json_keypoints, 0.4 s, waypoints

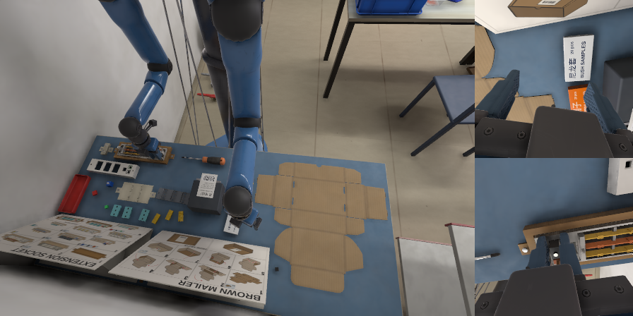R 325 -126 41, 0 0 -100, 35 -94 0, 19. L 388 360 107, 0 0 -100, 0 -100 0, 94. Base. Camera 504 496 921, -34 -30 -89, -50 86 -10
{"right": {"points": [325.1, -126.7, 160.7, 318.4, -108.0, 40.8, 332.0, -144.4, 40.7]}, "left": {"points": [387.7, 359.7, 226.8, 387.7, 302.7, 106.8, 387.7, 416.7, 106.8]}, "base": [0.0, 0.0, 0.000]}

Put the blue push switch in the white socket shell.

{"right": {"points": [324.9, -126.9, 169.7, 316.2, -102.3, 49.8, 334.0, -150.1, 49.6]}, "left": {"points": [387.6, 359.7, 226.9, 387.6, 302.7, 106.9, 387.6, 416.7, 106.9]}}
